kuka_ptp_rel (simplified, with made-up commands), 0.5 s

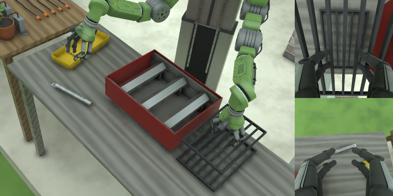R joints 36 -30 65 81 147 105 -132, 449 -467 232, 39 -29 -87, -47 -88 8, 41, tips 18 -29 147, 18 28 146, -18 29 146, -18 -28 146. L joints 7 -7 69 35 139 120 -163, 527 255 144, -1 -1 -100, -41 -91 1, 67, tips 18 42 146, 18 -41 146, -18 -41 146, -18 42 146. Torso joints 807. Base. Camera 1490 209 1263, -66 -20 -73, -37 92 8

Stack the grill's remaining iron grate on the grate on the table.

R: PTP_REL {A1 -0.07, A2 0.00, A3 -0.01, A4 0.00, A5 -0.05, A6 -0.01, A7 0.06}
R: GRIP(41.6)
L: PTP_REL {A1 0.21, A2 6.89, A3 -17.34, A4 -1.84, A5 8.92, A6 -17.52, A7 8.68}
L: GRIP(52.0)
